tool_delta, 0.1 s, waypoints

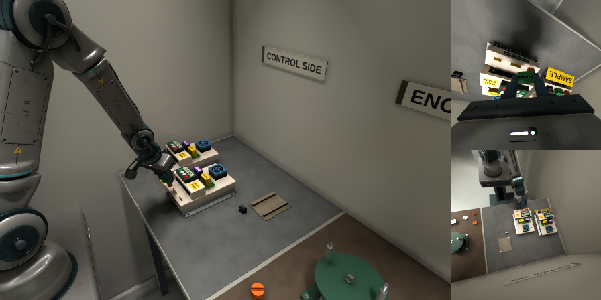R -211 562 733, 16 93 34, -90 0 43, 33. Camera 670, -1 53 85, 100 2 0

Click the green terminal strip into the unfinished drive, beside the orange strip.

R498491500508500519467
